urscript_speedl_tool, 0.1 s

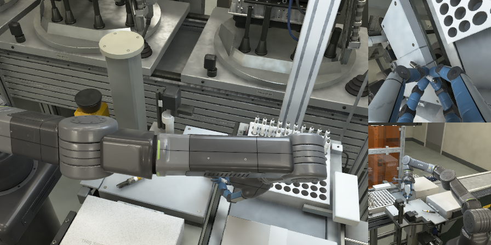R 94 671 510, -43 80 42, -10 43 -90, 8, tips 0 -12 146, 11 -1 145, -1 12 145, -13 1 145. Camera 1568, 0 69 72, 100 -1 0

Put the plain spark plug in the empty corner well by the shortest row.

speedl(in_tool([0.116, -0.009, -0.118, -0.67, 0.69, -0.01]), a=5)
rq_move(255)
set_thumb([0.000, 0.015, -0.018])
set_index([0.000, 0.000, 0.000])
set_middle([0.000, 0.000, 0.000])
set_ring([0.000, 0.000, 0.000])
